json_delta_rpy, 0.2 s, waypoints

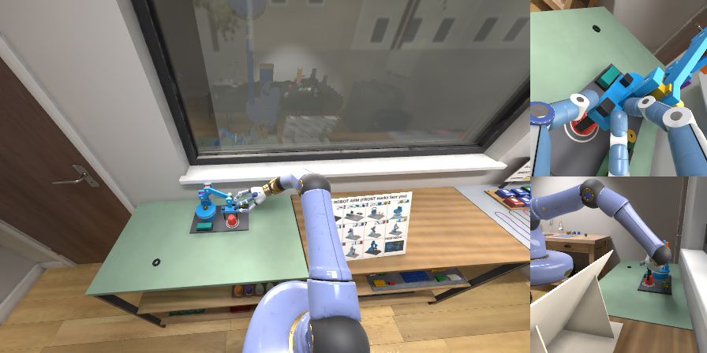R 590 237 941, -17 91 -37, 97 23 12, 17, tips 0 -32 147, 13 8 147, -2 1 143. Base. Camera 24 145 1623, 74 -6 -66, -8 -100 0

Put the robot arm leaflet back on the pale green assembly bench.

{"arm": {"position": {"x": 2.8, "y": -5.3, "z": 3.0}, "thumb": {"thumb_x": 0.0, "thumb_y": 0.8, "thumb_z": -0.1}, "index": {"index_x": 0.6, "index_y": 0.3, "index_z": 0.1}, "middle": {"middle_x": -0.2, "middle_y": -0.2, "middle_z": 0.0}}, "base": {"forward": 0.0, "left": -0.1, "turn_left": 0.0}}
